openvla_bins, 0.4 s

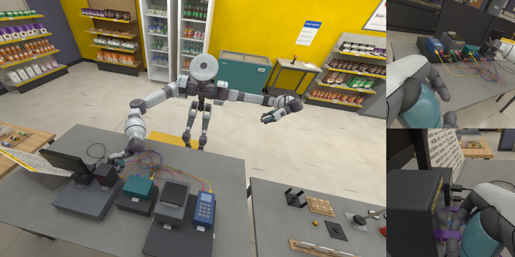R -523 285 979, -25 95 19, -93 -29 22, 2, tips 23 41 133, 27 72 136, 9 56 79. L 525 -75 1147, -73 20 65, 45 -58 68, 10, tips 24 -37 133, 26 -80 135, 9 -54 93. Base. Camera 1013, 9 -74 -67

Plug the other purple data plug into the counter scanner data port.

128 132 125 128 128 128 0 128 128 128 128 128 128 128 128 128 128 128 128 128 128 128 22 128 128 128 128 128 128 128 128 128 128 128 128
